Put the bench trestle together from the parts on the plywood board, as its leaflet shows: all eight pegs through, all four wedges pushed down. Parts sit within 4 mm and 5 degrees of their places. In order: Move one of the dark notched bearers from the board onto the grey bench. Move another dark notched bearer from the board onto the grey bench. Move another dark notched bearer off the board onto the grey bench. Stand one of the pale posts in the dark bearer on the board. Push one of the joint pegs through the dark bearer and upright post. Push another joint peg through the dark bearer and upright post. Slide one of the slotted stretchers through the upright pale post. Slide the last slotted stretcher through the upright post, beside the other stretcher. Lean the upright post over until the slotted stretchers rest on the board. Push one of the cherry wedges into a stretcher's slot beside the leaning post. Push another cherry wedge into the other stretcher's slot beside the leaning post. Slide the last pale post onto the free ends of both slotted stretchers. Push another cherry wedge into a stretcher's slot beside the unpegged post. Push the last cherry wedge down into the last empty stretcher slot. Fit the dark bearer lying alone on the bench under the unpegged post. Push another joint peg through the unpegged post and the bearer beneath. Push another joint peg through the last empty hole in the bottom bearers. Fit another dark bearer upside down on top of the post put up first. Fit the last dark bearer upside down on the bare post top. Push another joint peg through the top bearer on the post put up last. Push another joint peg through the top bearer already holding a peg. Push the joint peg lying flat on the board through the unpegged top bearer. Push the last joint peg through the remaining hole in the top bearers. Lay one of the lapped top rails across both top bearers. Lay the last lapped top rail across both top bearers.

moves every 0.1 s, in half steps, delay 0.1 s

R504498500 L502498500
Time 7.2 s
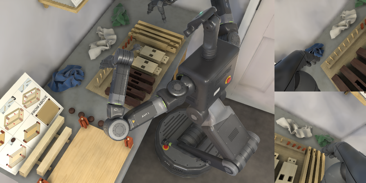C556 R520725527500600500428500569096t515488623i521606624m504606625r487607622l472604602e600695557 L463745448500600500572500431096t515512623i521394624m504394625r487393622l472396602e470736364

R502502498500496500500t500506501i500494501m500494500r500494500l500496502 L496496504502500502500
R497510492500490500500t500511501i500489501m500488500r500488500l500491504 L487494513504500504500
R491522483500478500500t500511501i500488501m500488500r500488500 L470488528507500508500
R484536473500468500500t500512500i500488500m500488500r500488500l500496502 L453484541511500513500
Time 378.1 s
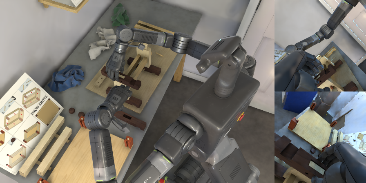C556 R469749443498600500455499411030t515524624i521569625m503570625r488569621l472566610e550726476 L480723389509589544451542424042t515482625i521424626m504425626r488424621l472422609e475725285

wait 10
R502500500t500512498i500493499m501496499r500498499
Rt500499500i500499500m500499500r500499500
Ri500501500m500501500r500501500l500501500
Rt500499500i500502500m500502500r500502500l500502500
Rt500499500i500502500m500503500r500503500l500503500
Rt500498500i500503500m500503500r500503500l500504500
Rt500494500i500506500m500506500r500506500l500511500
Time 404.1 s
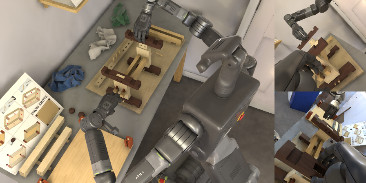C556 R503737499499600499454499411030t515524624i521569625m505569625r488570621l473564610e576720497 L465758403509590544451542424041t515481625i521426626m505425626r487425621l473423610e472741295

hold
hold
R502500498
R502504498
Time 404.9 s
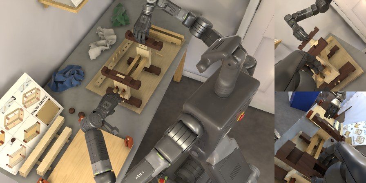C556 R503739498499600501454500411030t516524624i521569626m504569625r488569621l473564610e577721497 L465758403509590544451542424041t515481625i521426626m505425626r487425621l473423610e472741295

R504506498
R502506500
R502508500
R502508500
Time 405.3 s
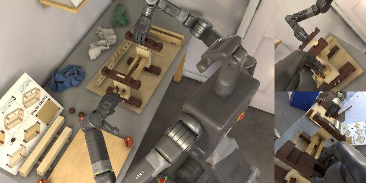C556 R503741498499600501454500411030t516524624i521569626m504569625r488569621l473564610e577722497 L465758403509590544451542424041t515481625i521426626m505425626r487425621l473423610e472741295

R504510500
R504510500
R504510500
R504508500
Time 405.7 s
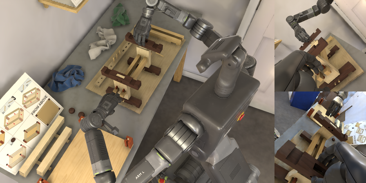C556 R503743498499600501454500411030t516524624i521569626m504569625r488569621l473564610e578724497 L465758403509590544451542424041t515481625i521426626m505425626r487425621l473423610e472741295

R504508500
R504508500
R504510500
R504510500
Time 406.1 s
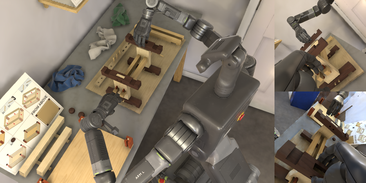C556 R503746498499600501454500411030t516524624i521569626m504569625r488569621l473564610e578725497 L465758403509590544451542424041t515481625i521426626m505425626r487425621l473423610e472741295

R504510500
R504508500
R504508500
R504506500
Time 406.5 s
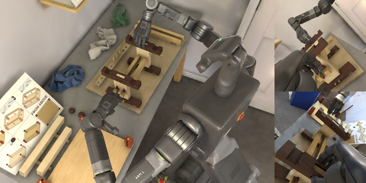C556 R503748498499600501454500411030t515524624i521569626m504569625r488569621l473564610e579726497 L465758403509590544451542424041t515481625i521426626m505425626r487425621l473423610e472741295

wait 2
Rt501520495i499489497m500495498r500498499
Rt500507499i500496500m500498500r500499500
Rt500499500i500501500m500501500r500501500l500501500
Rt500499500m500501500r500501500l500502500
Rt500499500i500502500m500502500r500502500l500503500
Rt500498500i500502500m500502500r500503500l500503500
